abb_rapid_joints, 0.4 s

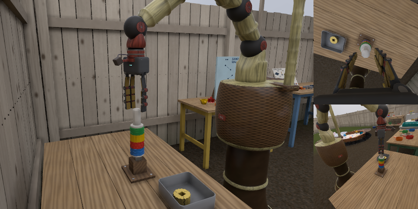R joints -14 40 16 70 0 53 167, 727 180 282, 0 0 -100, 46 -89 0, 61. Torso joints 320. Camera 937 979 474, -33 -92 -22, -94 34 0
MoveAbsJ [-14.4,40.1,15.6,70.4,-0.1,53.5,167.2], vmax, fine, tool0;
g_MoveTo 60.5;
Set_torso [319.9];

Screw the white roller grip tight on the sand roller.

MoveAbsJ [-14.5,28.7,17.8,80.8,-0.1,52.4,167.3], vmax, fine, tool0;
g_MoveTo 90.5;
